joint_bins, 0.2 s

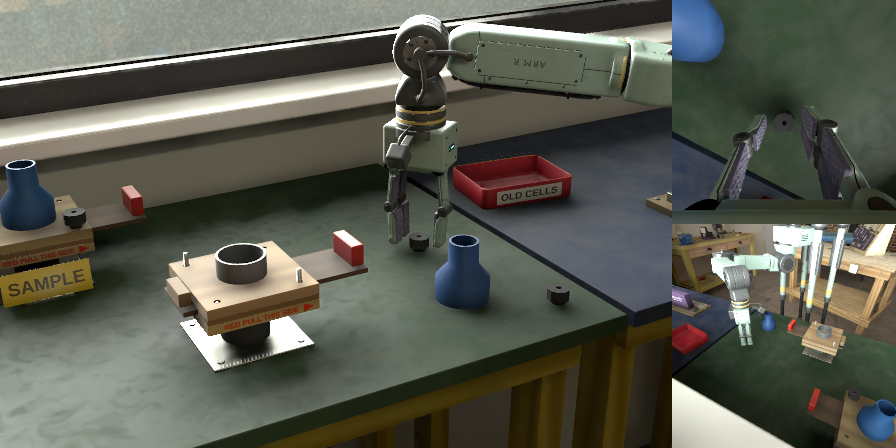R joints 15 96 -84 92 -84 96 -70, 694 281 30, 0 0 -100, 54 84 0, 45. Torso joints 618. Camera -446 494 542, 91 -8 -40, -10 -100 -2

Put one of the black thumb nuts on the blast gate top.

128 127 127 128 127 127 128 33 128
